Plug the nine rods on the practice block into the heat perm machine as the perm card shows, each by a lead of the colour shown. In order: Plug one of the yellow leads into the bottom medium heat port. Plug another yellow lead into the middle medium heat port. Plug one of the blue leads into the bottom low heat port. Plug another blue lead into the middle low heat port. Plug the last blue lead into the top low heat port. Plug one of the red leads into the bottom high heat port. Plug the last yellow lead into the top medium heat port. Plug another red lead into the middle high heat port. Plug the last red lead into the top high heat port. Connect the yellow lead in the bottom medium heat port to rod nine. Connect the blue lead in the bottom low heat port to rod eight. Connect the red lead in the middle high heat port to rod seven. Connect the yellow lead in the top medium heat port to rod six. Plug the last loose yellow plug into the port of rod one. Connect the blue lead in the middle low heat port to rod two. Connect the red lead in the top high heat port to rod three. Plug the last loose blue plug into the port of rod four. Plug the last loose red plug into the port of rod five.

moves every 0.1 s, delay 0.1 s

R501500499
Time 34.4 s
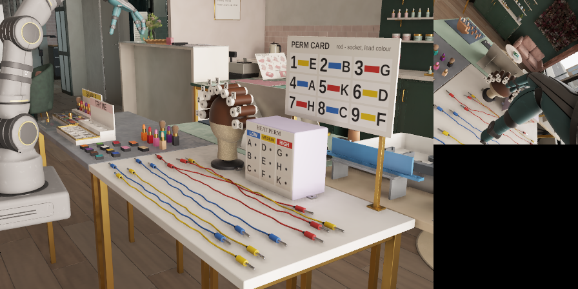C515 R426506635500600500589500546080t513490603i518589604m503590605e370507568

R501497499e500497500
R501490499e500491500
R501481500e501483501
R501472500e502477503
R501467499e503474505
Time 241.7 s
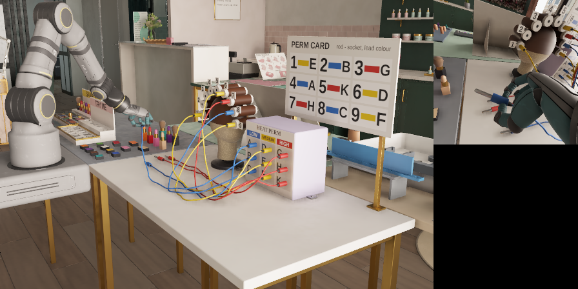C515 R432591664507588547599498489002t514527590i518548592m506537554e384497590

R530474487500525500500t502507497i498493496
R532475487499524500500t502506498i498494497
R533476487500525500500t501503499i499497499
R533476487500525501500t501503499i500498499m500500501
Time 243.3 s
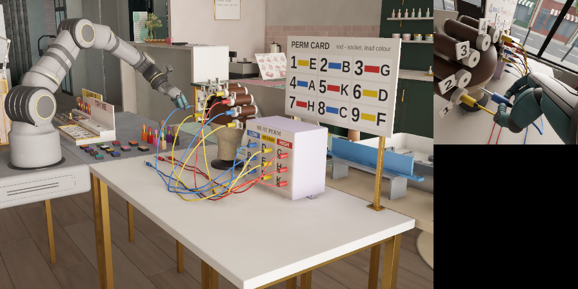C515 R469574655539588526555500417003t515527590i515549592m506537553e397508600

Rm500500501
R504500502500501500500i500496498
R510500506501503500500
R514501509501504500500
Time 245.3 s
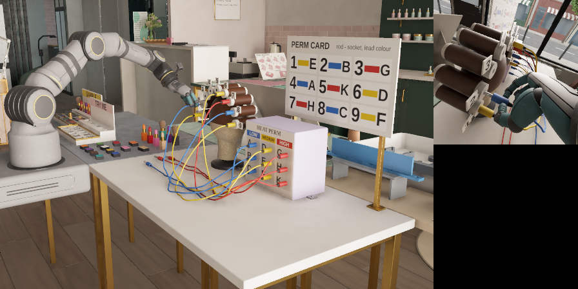C515 R478573661540588525552500415002t515528590i518548593m506537553e403518606

R511500508t502517490i501482487
R513500508t504519489i504481486
R514501509t505521487i505479484
R514501509t504520487
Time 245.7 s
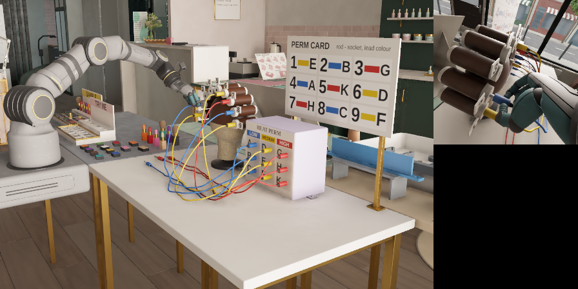C515 R481573663540588525552500415001t514529589i515548592m506537553e405522608

R510500506
Rt505520488
hold
hold
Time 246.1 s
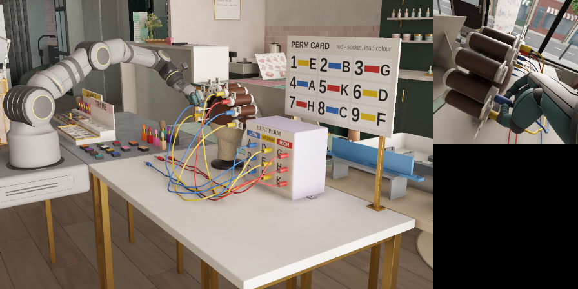C515 R482573664540588525552500414001t512529589i515549592m506537553e406524608

R503500501t505515492i504483489
R500500498t501505498i501493497
R499499498t500501500i500499500
R499500498t500500499i500499500
R500500499t500499500i500501500
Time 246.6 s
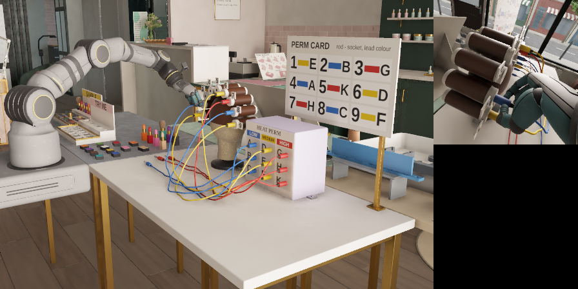C515 R482573664540588525552500415003t511528589i515549592m506537553e406522607

R501500499i500501499
Rt500495500i500505499
Rt501493502i499507499m500499504
Rt502493501m500500505
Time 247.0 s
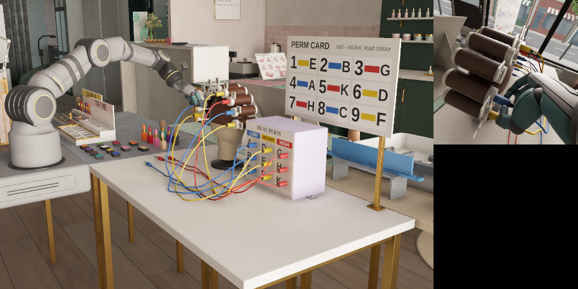C515 R482573664540588525552500415008t511525589i515553592m506537553e405522607

Rt502499501i499502500m500500505
Rm500500505
Rt501502500i500499500
R496494497m500500503
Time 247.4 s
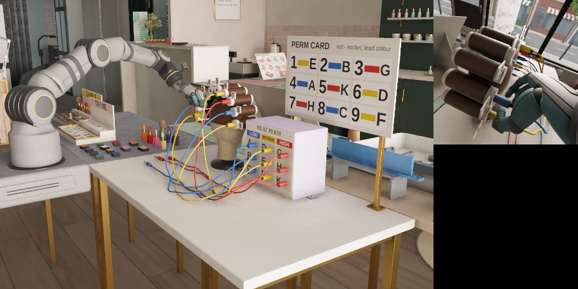C515 R482573664540588525552500415013t513521591i514557592m506537559e405522607

R489484493500499500500e488481494
R482481491500495499500
R477486491500489499500
R475497493499482498500
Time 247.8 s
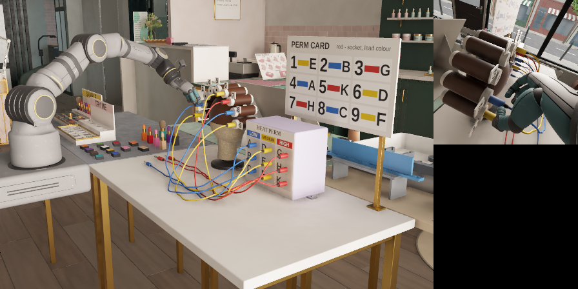C515 R478569662540588526555500416012t514522591i514556592m506537562e401514604

R474504495499478498500
R474509497499476497500
R476511498500476498500
R478513498500476498500
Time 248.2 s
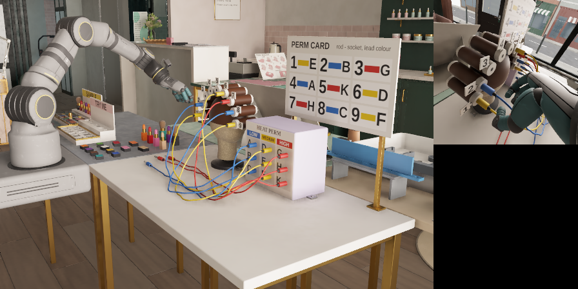C515 R469570661535587535573497432012t514522591i514556592m506537562e394503596

R481515498499476498500
R483517498499476497500
R486520498499476497500
R488522498500476498500
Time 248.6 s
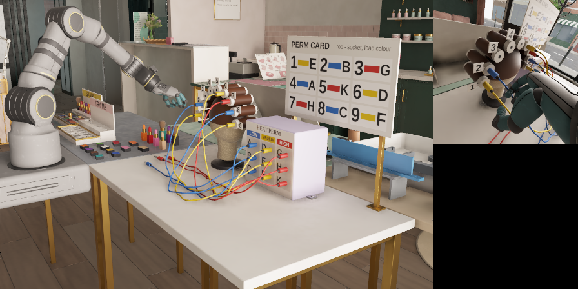C515 R463574661528586542587495451012t514522591i514556592m506537562e392499592

R490524498500476498500
R492525498500476498500
R492526499500475497500
R492527498499475497500
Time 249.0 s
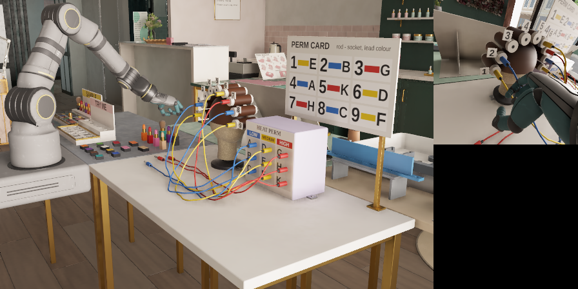C515 R459582660519586548597491477012t514522591i514556592m506537562e390498590

R492528498499476498500
R493528498499476498500
R493528499499476498500
R493527499500475498500
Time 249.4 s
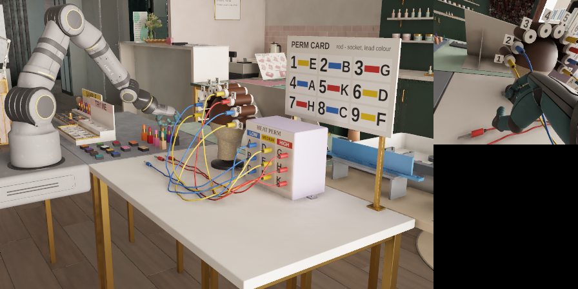C515 R456591660508586551599488504012t514522591i514556592m506537562e393499590

R492526500500475498500
R492525501500475498500
R492525501500475497500
R493524501501475497500
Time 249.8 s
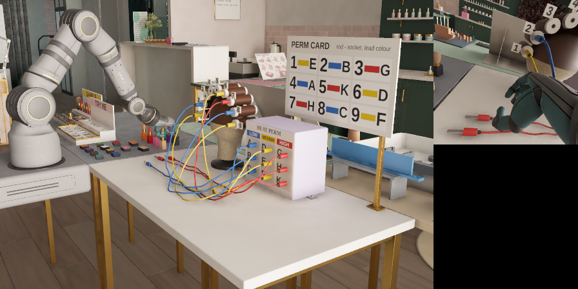C515 R453601660495587550593486534012t514522591i514556592m506537562e408504586

R493524501501476497500
R495521501501478498500
R495517500501482498500
R497511500501488499500
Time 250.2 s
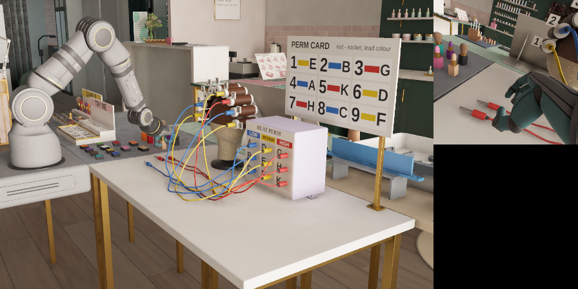C515 R450608660486587547582483555012t514522591i514556592m506537562e416509583

hold
R500502500500497500500
hold
hold
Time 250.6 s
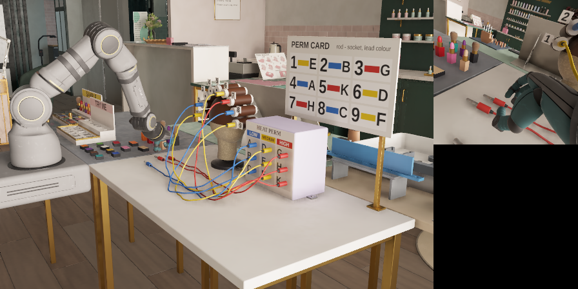C515 R449611660482587546576482563012t514522591i514556592m506537562e421512580

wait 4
R501500500
hold
hold
R500500500
hold
hold
R498510506
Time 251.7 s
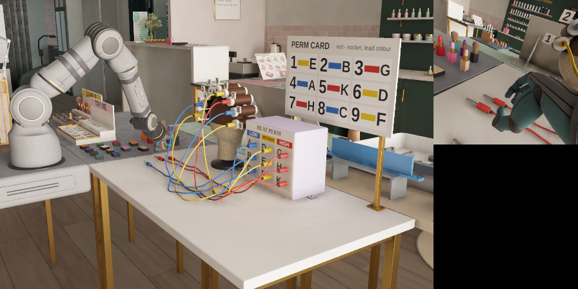C515 R450612660481587546575482564012t514522591i514556592m506537562e421512580

R495519511
R494524514500499500500
R494522513
R496519511
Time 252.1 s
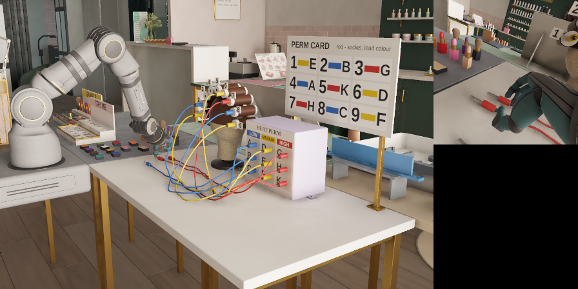C515 R448616663481587546575483564012t514522591i514556592m506537562e422516584

R497517509
R497512506
hold
R496502497
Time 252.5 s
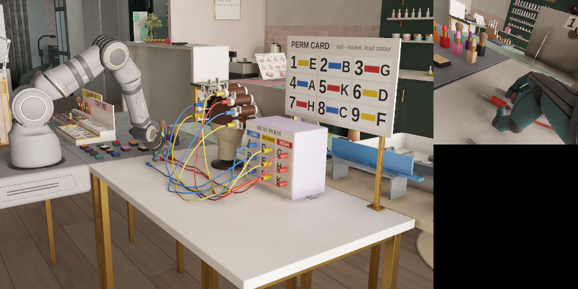C515 R447622666481587546574482564012t514522591i514556592m506537562e424521588

R494502494
R494503494
R496504496t501502500i501497500
R499504498497500504500t501504500i500499500
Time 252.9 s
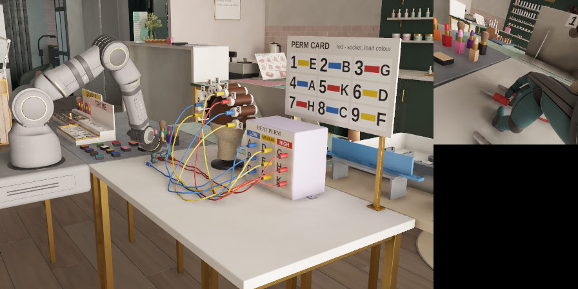C515 R445623665481587546575482564012t514522591i514556592m506537562e423521589

R500504499493500508500
R500503500492500510500t500503500i500501500
R501502501492500509500i500501500
Rt499502501
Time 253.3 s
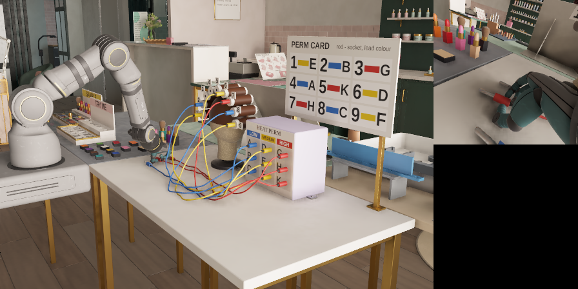C515 R445624665476588541575490565007t515526590i514555592m506537562e424521587

R501499500
Rt500502500
Rt500502500
hold
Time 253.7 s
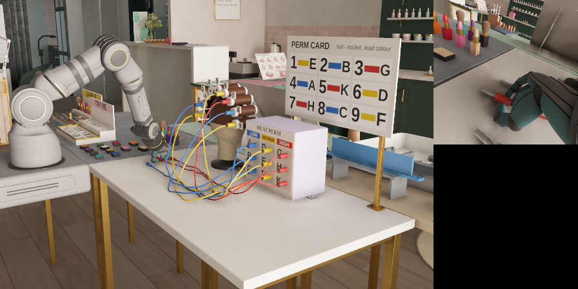C515 R445624665471588537576497565005t515528590i515556592m506537562e425521586

hold
Rt499493500
Rt499493500
R500500500
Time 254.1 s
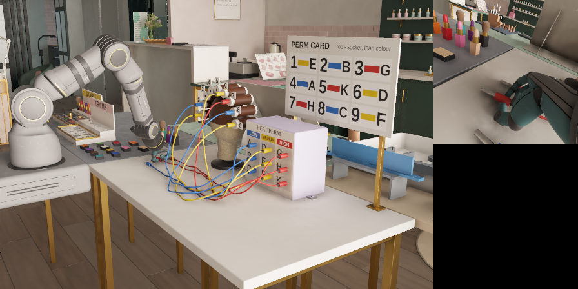C515 R445624665471588537576497565006t515528590i515556592m506537562e425521586

R500501500
R500502500t500504500i500495500
R500503500
Ri500495500
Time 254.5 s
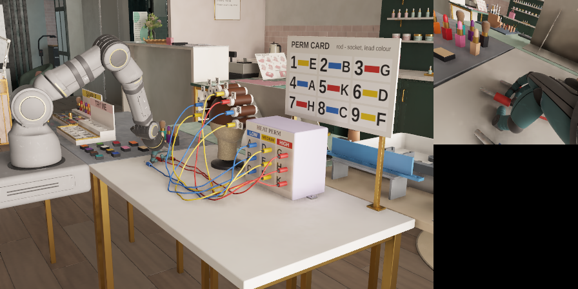C515 R445624665472588537576497565010t514523590i514555592m506537562e425521586

R501502500i501496500
R501501500i500500499
R500500500t499499501i500499500
Rt500505497i501492496m499500499
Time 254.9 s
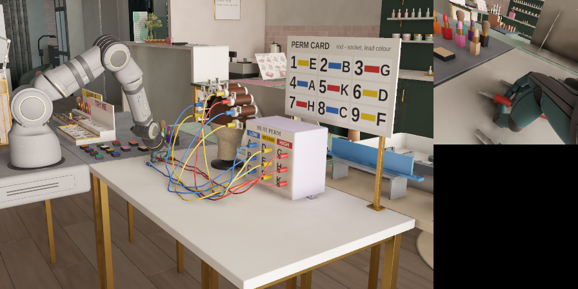C515 R445624665471588537576497565005t515526590i515551592m506537562e425521586

Rt501513493i503485491m500500497
Rt502519488i504481486
Rt502515492i503486491m500500497
R501499499t501512495i502489495m500500497
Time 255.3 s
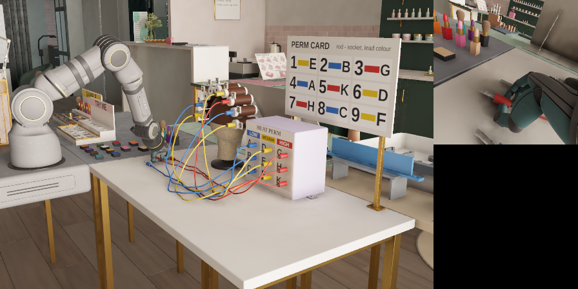C515 R445625665471588537576497565002t515528589i516548590m506537560e425521587

Rt501507497i501493498
Rt500506498i501494498m500500497
Rt500505498
Ri501495498m500500498
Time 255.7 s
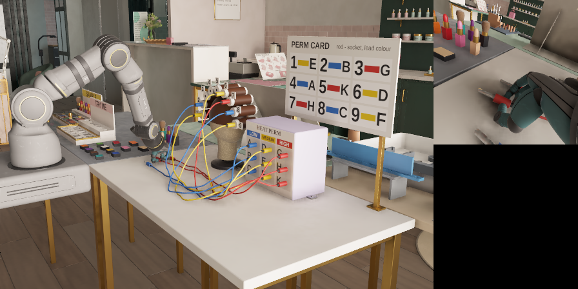C515 R445624665471588537576497565002t515527590i515549592m506537556e425521586

R500494500500501500500t501504498i501496498m500500498
R500482499500504500500
R501471499500509501500t500503499m500501498
R502464498500515501500
